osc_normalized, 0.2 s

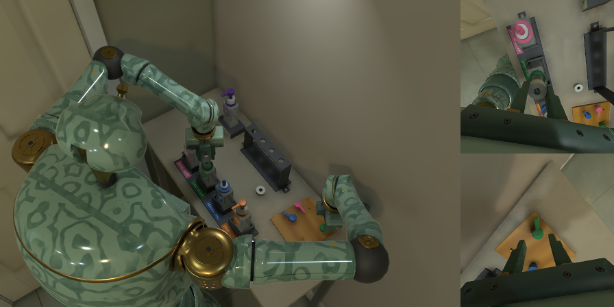R 446 -396 889, 1 0 -100, -85 -53 -1, 43. L 396 15 1000, 0 1 -100, 59 -81 -1, 31. Base. Camera -161 -427 2025, 48 31 -82, 53 -85 -1

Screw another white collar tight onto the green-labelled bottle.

[0.000, 0.000, 0.000, 0.000, 0.000, 0.000, 0.22, 0.003, -0.006, -0.088, 0.000, 0.000, 0.000, 0.65, 0.000, 0.000, 0.000]
